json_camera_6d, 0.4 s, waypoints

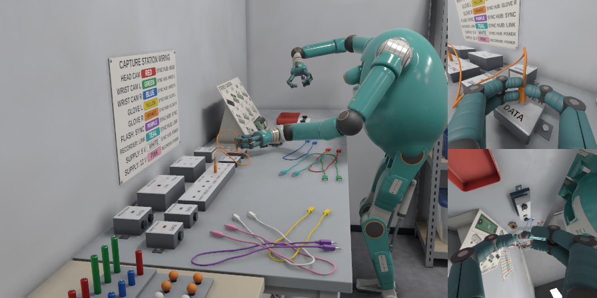R 392 -324 2421, -4 83 -56, 91 -20 -35, 25, tips 0 -22 129, 12 20 130, -12 21 130. L 48 -26 1852, -93 18 -31, -35 -23 91, 3, tips 0 12 130, 12 -7 132, -12 -11 132. Base. Camera 1275, -3 -97 -24
{"right": {"position": [0.392, -0.324, 2.421], "rotation": [0.405, 0.527, 0.747, 0.914, -0.201, -0.353], "gripper": 0.025, "thumb": [0.000, -0.022, 0.129], "index": [0.012, 0.020, 0.130], "middle": [-0.012, 0.021, 0.130]}, "left": {"position": [0.048, -0.026, 1.852], "rotation": [-0.094, -0.957, -0.276, -0.348, -0.228, 0.909], "gripper": 0.003, "thumb": [0.000, 0.012, 0.130], "index": [0.012, -0.007, 0.132], "middle": [-0.012, -0.011, 0.132]}, "base": [0.000, 0.000, 0.000]}

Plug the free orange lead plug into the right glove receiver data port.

{"right": {"position": [0.392, -0.325, 2.421], "rotation": [0.404, 0.527, 0.747, 0.914, -0.200, -0.353], "gripper": 0.025, "thumb": [0.000, -0.023, 0.129], "index": [0.012, 0.020, 0.130], "middle": [-0.012, 0.021, 0.130]}, "left": {"position": [0.048, -0.022, 1.853], "rotation": [-0.093, -0.956, -0.276, -0.349, -0.229, 0.909], "gripper": 0.000, "thumb": [0.000, -0.005, 0.118], "index": [0.012, 0.009, 0.122], "middle": [-0.012, 0.004, 0.122]}, "base": [0.000, 0.000, 0.000]}
